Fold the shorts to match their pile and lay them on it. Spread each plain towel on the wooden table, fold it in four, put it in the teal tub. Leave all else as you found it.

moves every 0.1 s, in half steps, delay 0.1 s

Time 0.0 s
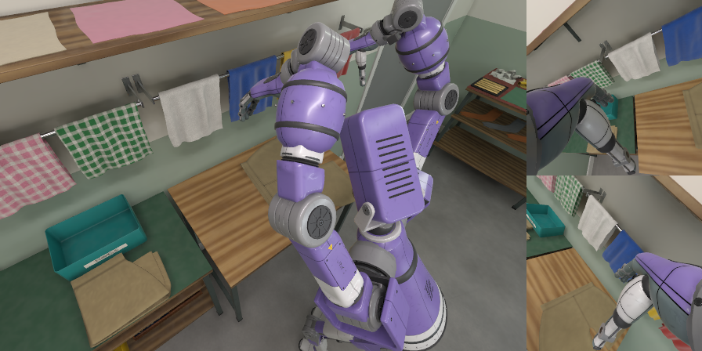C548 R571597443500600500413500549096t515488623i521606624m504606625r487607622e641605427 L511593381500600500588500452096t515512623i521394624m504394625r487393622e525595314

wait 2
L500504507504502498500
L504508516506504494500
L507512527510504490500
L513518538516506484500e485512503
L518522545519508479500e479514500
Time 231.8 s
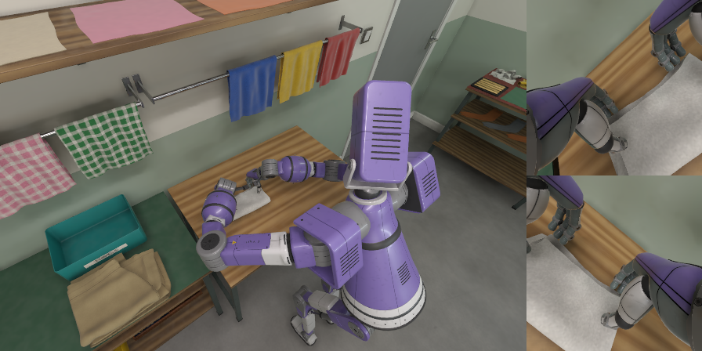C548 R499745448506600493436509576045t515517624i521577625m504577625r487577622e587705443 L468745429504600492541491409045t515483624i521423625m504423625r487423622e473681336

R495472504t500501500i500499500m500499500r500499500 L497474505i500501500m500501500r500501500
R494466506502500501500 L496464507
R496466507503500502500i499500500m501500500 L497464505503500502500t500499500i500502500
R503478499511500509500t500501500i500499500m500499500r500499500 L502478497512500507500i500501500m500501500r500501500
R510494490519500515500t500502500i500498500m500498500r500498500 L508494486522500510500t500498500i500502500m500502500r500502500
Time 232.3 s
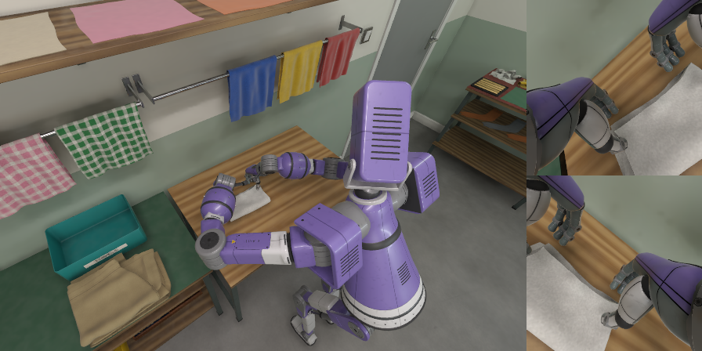C548 R498738449505600495436507576044t515517624i521576625m504576625r487577622e586703444 L467739430504600494541493409044t515483624i521424625m504424625r488423622e473679336

R517502478523500520500t501506500i500497500 L515502474527500513500t501494500i500503500
R523502472523500520500t500502500i500498500m500498500r500498500 L519500467529500514500t500498500i500502500m500502500r500502500
R527504465524500519500t500505499i500497500m500498500 L524502463528500512500t500493499i500503500m500502500
R528504463522500517500t499500500i500499500r500498500e533522498 L529502459526500511500t499500500i501500500m499500500r500502500
R532504461521500519500t500504500i500498500r500499500 L529504454527500513500t500501500i501500500m500501500
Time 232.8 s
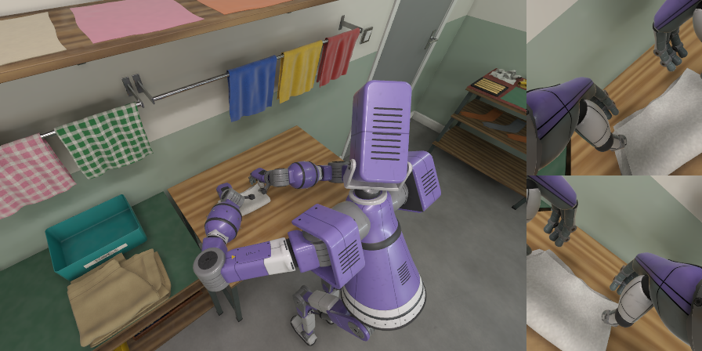C548 R503737444488598515437480575036t515522624i521573625m504574625r487574622e594710444 L471738424492598517541519411036t515478624i521427625m504427625r488426622e474681320

R532504461521500519500t500499500i501500500r500499500 L529504454527500513500t500501500i500499500
R529506461520500516500i500499500m500499500r500499500 L527504458525500512500i499501500m500502500r500501500
R525506468519500515500 L524502463522500510500t501500500i499500500m499500500
R517504478515500511500m500499500 L516502472517500507500t500496500i500503500m500501500
R512502484511500509500 L510504483513500505500t500500501i500501500
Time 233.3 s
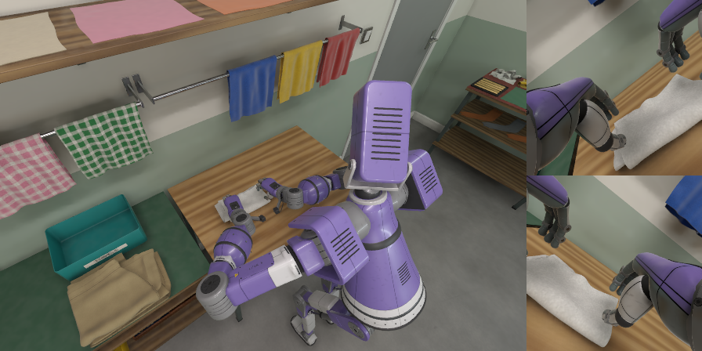C548 R510738434471590534442455568035t515522624i521571625m504572625r487572622e602716441 L478738413481590540537544418035t515478624i521428625m504428625r488428622e479682304

R505502491 L507502492t500501500
L501502498
hold
R500500500
hold
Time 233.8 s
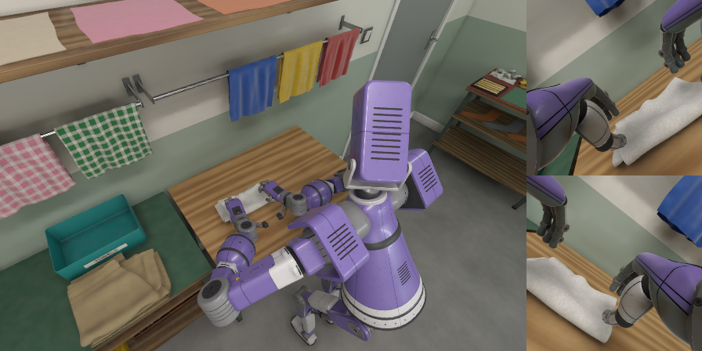C548 R511738432468587538444450566035t515522624i521571625m504572625r487572622e604718440 L479738411479587545536550421034t515478624i521429625m504429625r488428622e480682302

R500506500e500496504 L500506500502500501500e498498503
R500516500502500501500r500499500 L500514500r500501500
R499524502503500502500t501504500i500498500m500499500 L497524501502498501500t500499500
R501530503503502502500t500501500i500499500 L497532501503498502500t500500501
R502536501503502502500t500504500i500497500m500499500 L496536502506498501500t500496500i500502500m500501500
